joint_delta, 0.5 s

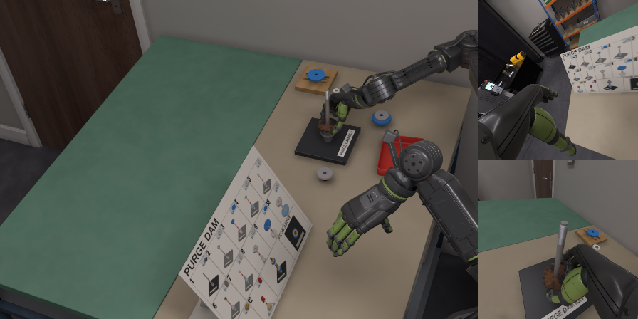R joints 95 105 -100 119 43 -67 116, 393 -562 80, 49 9 -87, 17 -99 0, 34, tips 15 13 124, 14 79 125, 6 43 67, -10 40 60, -21 40 54. L joints 114 21 -70 81 -105 103 -125, 525 75 364, 0 0 -100, -100 0 0, 96, tips 15 12 123, 21 -106 124, 4 -106 125, -13 -107 122, -28 -104 102. Torso joints 397. Base. Camera 838 887 1459, -8 -71 -70, -97 21 -10

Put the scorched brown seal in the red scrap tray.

R599517614467674443240485t501522497i502478496m500501496r499502497l500501498 L499501500502500499501500 T501 B500500500
